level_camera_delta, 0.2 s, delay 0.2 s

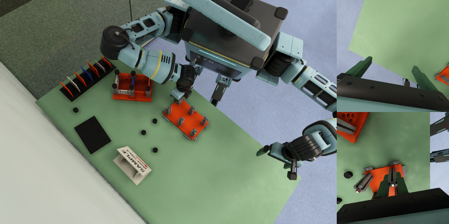R 135 966 497, 0 100 0, 68 0 73, 20. L 506 876 180, 0 100 0, -91 0 42, 110. Base. Camera 1028, 7 91 40, 100 -8 0

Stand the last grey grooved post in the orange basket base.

R501503501500500500515 L500500500
